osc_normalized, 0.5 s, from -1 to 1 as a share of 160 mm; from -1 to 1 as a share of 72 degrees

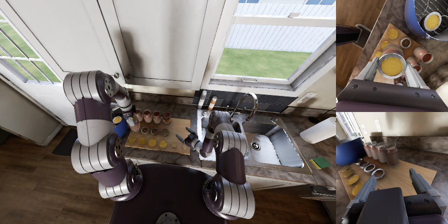R 453 -49 112, 68 69 -25, 71 -70 0, 94. L 408 299 291, 0 0 -100, 93 37 0, 70. Base. Camera 19 11 899, 62 8 -78, 12 -99 0

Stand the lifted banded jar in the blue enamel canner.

[0.379, 0.393, -0.029, 0.000, 0.000, 0.000, -0.99, -0.011, 0.828, 0.062, -0.005, -0.001, 0.586, -0.07, 0.000, 0.000, 0.000]
